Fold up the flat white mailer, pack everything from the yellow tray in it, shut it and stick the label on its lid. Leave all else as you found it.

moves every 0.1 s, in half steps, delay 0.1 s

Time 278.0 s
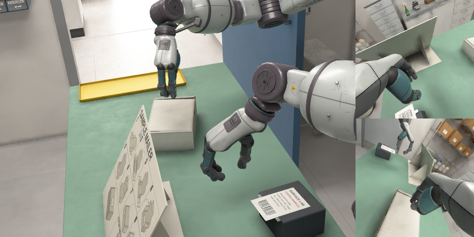C530 R480662576499600493480492402000t521550653i530565655m506563654e572634668 L516663472508598516597489523037t521471653i529413654m506413654e621594388

L531500409481494490500
L532498411482492492500
Rt501503499 L525500431487494494500
L513500465493498495500
hold
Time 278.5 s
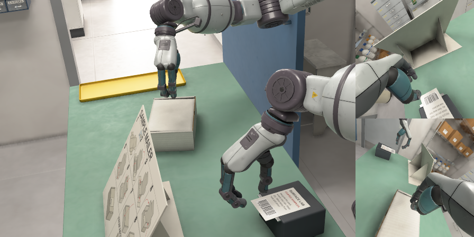C530 R480662576499600493480493402000t521550653i530565655m506563654e572634668 L524663452513599505594486530037t521471653i529413654m506413654e631591384

hold
hold
hold
L495514503504498486500e477496508
L488530507509498474500
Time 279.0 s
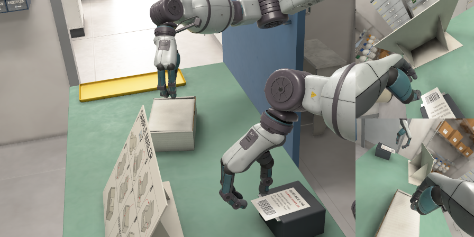C530 R480662576498600493480493402000t521550653i530565655m506563654e572634668 L523664452517598505594482530037t521471653i529413654m506413654e628591384

L483536510510500469500
L483536510511500466500
L485534511511500466500
L490534510510500469500
L500540512509498472500
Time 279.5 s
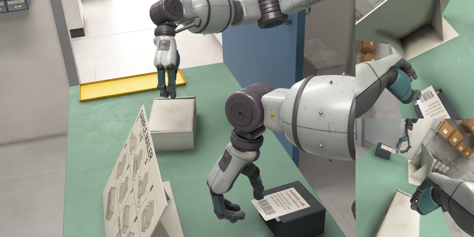C530 R480662577499600493480493402000t521550653i530565655m506563654e572634668 L521674455546587515583452527037t521471653i529413654m506413654e614594392

L511544515507498475500e469516522
L519530512504500486500e487508510
L524510510
L527500508500500500500
L527500508
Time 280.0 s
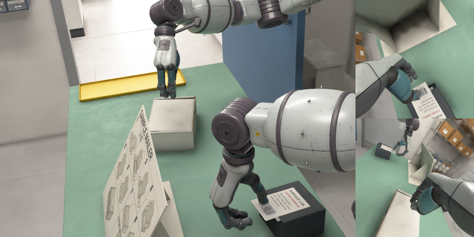C530 R480662576499600493480493402000t521550653i530565655m506563654e572633668 L526680458556581518577441525037t521471653i529413654m506413654e612597394

L515502506
L504502502
hold
Lt500497500i500502500m500503500
Lt500496500i500504500m500504500
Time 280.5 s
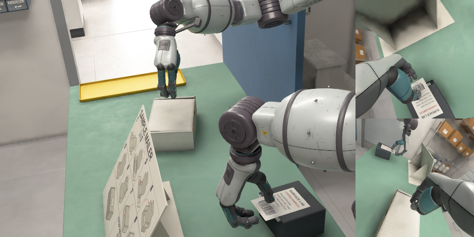C530 R480662576499600493480493402000t521550653i530565655m506563654e572634668 L528680459556581518577441525036t522470653i529413654m506414654e613597393

Lt500496500m500504500
Lt500496500i500504500m500504500
Ri500498499 Li500504500m500504500
Lt500497500i500504500m500504500
Lt500497500i500504500m500505500
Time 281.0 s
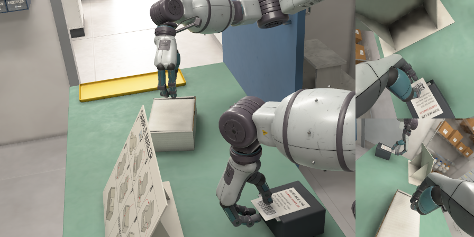C530 R480662576499600493480493402000t521550653i530565655m506563654e572634668 L528680459556581518577441525023t522464653i529420654m506421654e613597393

Lt500497500i500504500m500504500
Lt500497500i500504500m500505500
Lt499497500i500504500m500505500
Lt499496500i500504500m500505500
Lt500496500i500504500m500505500
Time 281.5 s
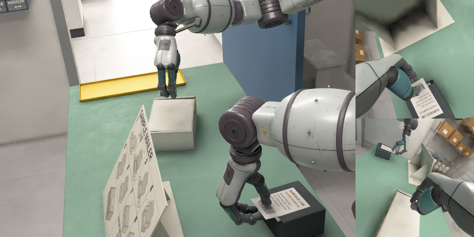C530 R480662576499600493480493402000t521550653i530565655m506563654e572634668 L528680459556581518577441525012t521459653i529426654m506428654e613597393

Lt500496500i500505500m500505500
Lt500496500i500505500m500505500
Lt500501500i500505500m500504500
Li500505500m500500499
Lt500495499i500502499m500501499
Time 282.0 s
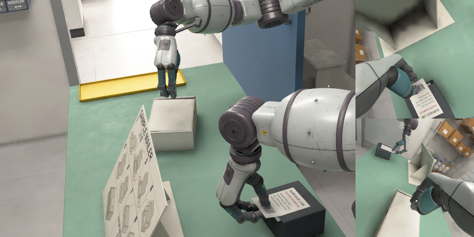C530 R480662576499600493480493402000t521550653i530565655m506563654e572634668 L528680459556581518577441525004t521458653i529433655m506434655e613597393

L500500500t501489497i500503498m500502499
Lt501486496i500504497m500504498
hold
hold
Li500504499
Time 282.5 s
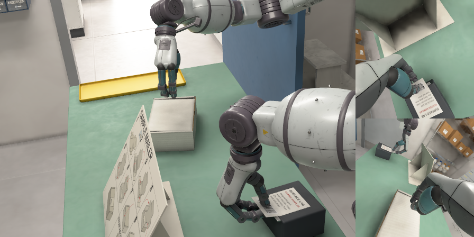C530 R480662577499600493480493402000t521550653i530565655m506563654e572634668 L529680459556581518577441525000t521455653i529434653m506434654e613597393

hold
hold
hold
hold
hold
hold
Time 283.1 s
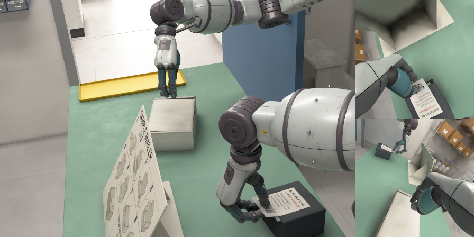C530 R480662577499600493480493402000t521550653i530565655m506563654e572634668 L528680459556581518577441525000t521455653i530434654m506434654e613597393

L496492498
L494482497
L491474496
Ri500497499 L491468496t501492498m500504499
L489444497i500504498
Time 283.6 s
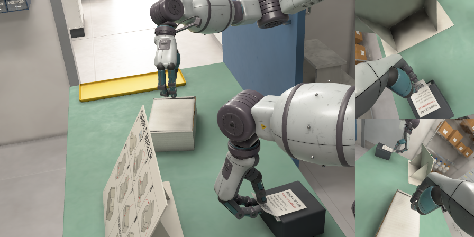C530 R480662577499600493480493402000t521550653i530565655m506563654e572633668 L527674459556581518577441525000t522451652i530435654m506435654e613595393

L484414500e490462499
R500498500 L478402517500502500500i500505498m501504498e478458506
L475418542500504500500e461468517
L474452572499508498500
L471478595499510498500
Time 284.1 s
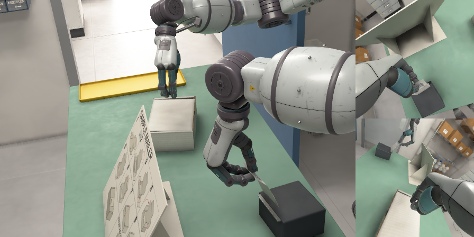C530 R480662576499600493480493402000t521550653i530565655m506563654e572634668 L522654467556581516578442523000t522451652i530434653m506436654e605587396

L471496604500510500500
L474502604500510500500e433504556
L476502603502510499500e432502559
L474498604500510500500e434502563
L477504605500510500500e436508566
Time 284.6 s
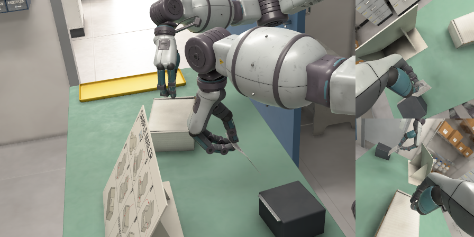C530 R480662576499600493480493402000t521550653i530565655m506563654e572634668 L514654495558581511579441516000t522451652i530434653m506436654e586589412

L474502604501510502500e440506569
L474502604501510502500e443504574
L477502598500508500500e449504573
L488500560
L497502520
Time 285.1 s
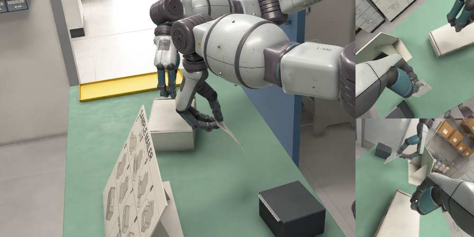C530 R480662577499600493480493402000t521550653i530565655m506563654e572633667 L508654520559581506580441510000t522451652i530434653m506436654e572589430

L501502497501500502500
hold
B500499499
B500495492
B500487480
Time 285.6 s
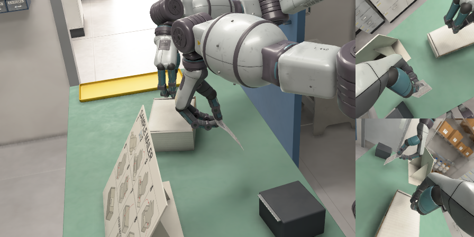C530 R480662578499600493479493402000t521550653i530565655m506563654e573634669 L508654521558581506581441508000t522451652i530434653m506436654e571590431

R498502505500500500500 B501479467
R499502510 B501474458
B500472456
L500500504 B500474460
B500481469
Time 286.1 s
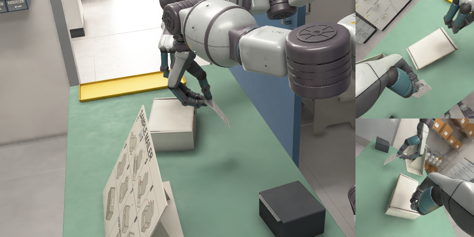C530 R484663619498600493465493406000t521550653i530565655m506563654e589633693 L503654558559581497581441497000t522451652i530434653m506436654e553590458

B500490483
hold
hold
hold
hold
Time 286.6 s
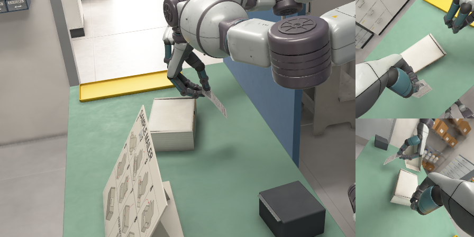C530 R485662624497600494463493407000t521550653i530565655m506563654e593634698 L503654563559581496581441495000t522451652i530434653m506436654e550590464

hold
hold
hold
hold
hold
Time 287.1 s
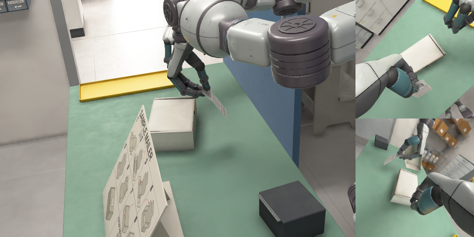C530 R485662625497600493463493408000t521550653i530565655m506563654e593633698 L503654564558581496581441495000t522451652i530434653m506436654e550590464

hold
L464500525
L426500549
L410500560
L407502559
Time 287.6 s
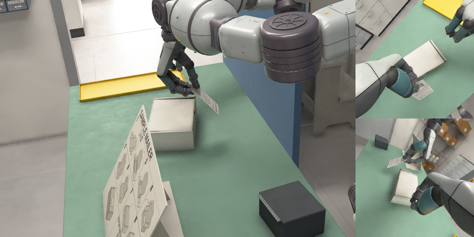C530 R486662625497600494463493408000t521550653i530565655m506563654e593633698 L491654572559581496580441494000t522452652i530434653m506436654e545590477

L410500556e474488604
L418498551e479486601
L449498531m500505498e490492563
L484500512
hold
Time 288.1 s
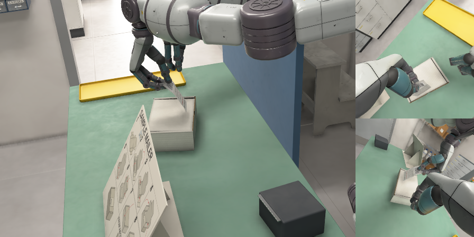C530 R485663625497600493463493408000t521550653i530565655m506563654e593634698 L475654583559580495580440495000t522452652i530434653m506437654e541588498

hold
hold
hold
L498502504
L498502504
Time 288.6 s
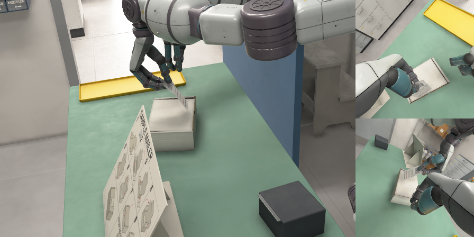C530 R485662625497600493463493408000t521550653i530565655m506563654e593634698 L474654582559581496581441495000t522452652i530434654m506437654e541588497

hold
hold
hold
L504524502
L503548505500502500500
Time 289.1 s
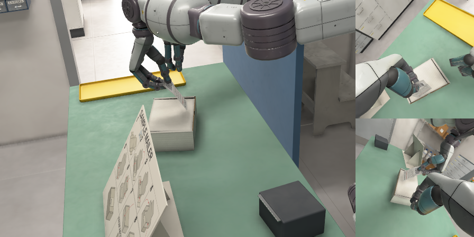C530 R485662625497600493463493408000t521550653i530565655m506563654e593633698 L474656583558581496581442495000t522452652i530434654m506437654e541589498

L493560504
R499500494498500501500 L479550503
R500504463492496502500 L476540502
R502512430484492504500 L483532503
R502516414481492506500 L485528502
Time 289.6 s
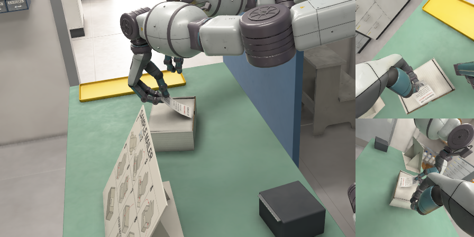C530 R485663617496599487465487407000t521550653i530565655m506563654e592637695 L470668584559581495580441494000t522452652i530434654m506437654e542596504

R503516411481492506500 L485526502
R503516411481492506500 L487522501e502502515
R501518412481492506500 L490518499
R500522415481492506500 L491514500
R500530419483492507500 L491514500
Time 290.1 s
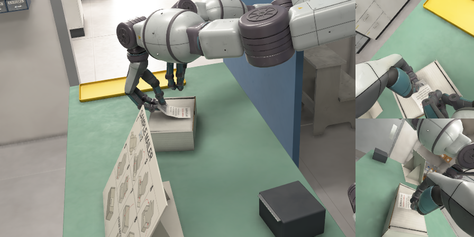C530 R486668592492595470474469409000t521550653i530565655m506563654e590648683 L467674584559581495581441494000t522452652i530434654m506437654e542597509

R498552436489494504500
R496568456494498501500
R497548479497500502500i500498499 L500500500
R500518496
hold
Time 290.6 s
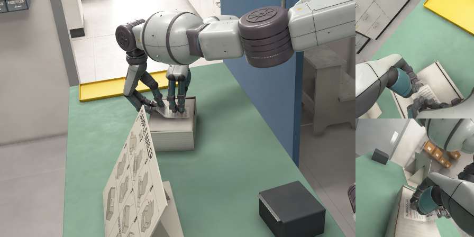C530 R485679582491593464477462410000t521550653i530565654m506563654e591655675 L466675584559581495581441494000t522452652i530434654m506437654e542598510

hold
hold
hold
L499500498
hold
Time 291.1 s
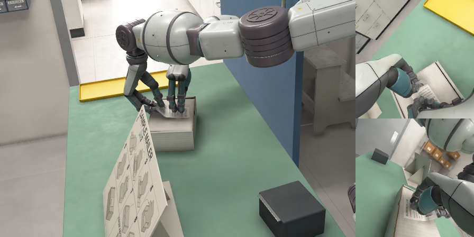C530 R485679582491593464477462410000t521550653i530565654m506563654e591655675 L466675584558581495581441494000t522452652i530434654m506437654e542598510

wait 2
R500502500 L499500498
R500508500 Li500505499m500505497
R500514500
R500516500
R499516498t500505498i500494498m500498499
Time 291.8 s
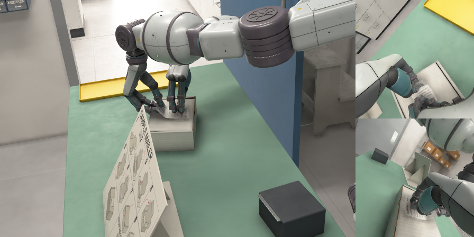C530 R485680582490593464477462410000t521552652i530566655m506564654e591655675 L466675584558581495581441494000t522452652i530435654m505437653e542598510

R501516497t501509497i499491497m500497498
R500518496
Rt501507498i499492497m501497499
R498516497i500492497
hold
